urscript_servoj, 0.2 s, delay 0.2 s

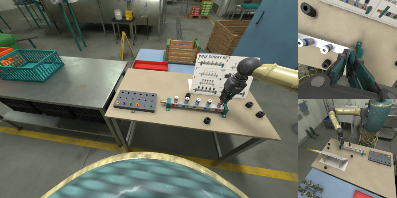R joints 108 67 69 112 95 83 -136, 666 -385 95, 0 1 -100, 0 -100 -1, 6. Torso joints 643. Base. Camera 128 11 620, 66 10 -74, 15 -99 0
servoj([1.8826, 1.1761, 1.2049, 1.9611, 1.6608, 1.4474, -2.3821])
rq_move(241)
set_torso([0.643])
set_base([0.000, 0.000, 0.0000])

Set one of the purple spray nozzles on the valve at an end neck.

servoj([1.8771, 1.1744, 1.1997, 1.9600, 1.6557, 1.4381, -2.3817])
rq_move(254)
set_base([0.000, 0.000, -0.0002])
